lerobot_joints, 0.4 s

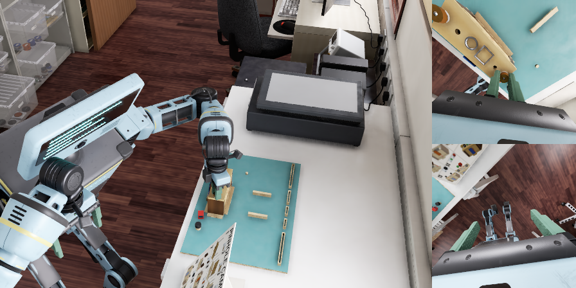R joints 140 31 -59 119 -55 115 -80, 339 -133 334, 0 0 -100, 0 -100 0, 110. L joints 93 79 -52 130 -90 99 -71, 385 366 110, 0 0 -100, 87 -50 0, 18. Torso joints 302. Base. Camera 1047 -508 1257, -46 61 -65, 79 62 1
{"right_j1.pos": 140.0, "right_j2.pos": 31.4, "right_j3.pos": -58.6, "right_j4.pos": 119.3, "right_j5.pos": -55.3, "right_j6.pos": 115.3, "right_j7.pos": -80.1, "right_grip.pos": 100, "left_j1.pos": 92.5, "left_j2.pos": 79.5, "left_j3.pos": -51.9, "left_j4.pos": 130.2, "left_j5.pos": -89.6, "left_j6.pos": 99.1, "left_j7.pos": -70.8, "left_grip.pos": 16, "t1.pos": 302.3, "forward.pos": 0.0, "left.pos": 0.0, "turn_left.pos": 0.0}

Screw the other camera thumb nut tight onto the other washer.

{"right_j1.pos": 140.0, "right_j2.pos": 31.5, "right_j3.pos": -58.6, "right_j4.pos": 119.4, "right_j5.pos": -55.4, "right_j6.pos": 115.3, "right_j7.pos": -80.1, "right_grip.pos": 100, "left_j1.pos": 92.0, "left_j2.pos": 79.1, "left_j3.pos": -51.3, "left_j4.pos": 130.1, "left_j5.pos": -89.7, "left_j6.pos": 99.7, "left_j7.pos": -122.3, "left_grip.pos": 0, "t1.pos": 302.7, "forward.pos": 0.0, "left.pos": 0.0, "turn_left.pos": 0.0}
